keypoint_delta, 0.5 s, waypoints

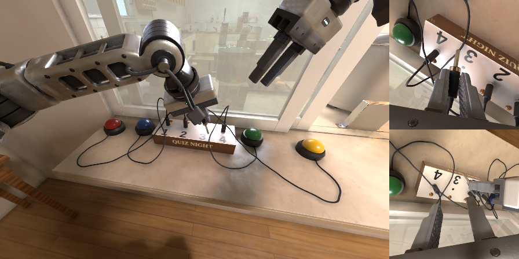R 143 93 282, -40 91 10, -84 -32 -43, 34. L 24 216 305, 35 87 35, -93 35 5, 14. Base. Head -3 40. Camera 371, 0 64 77, 100 0 0

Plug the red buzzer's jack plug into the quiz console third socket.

L489527515521462554493483538 B500500500
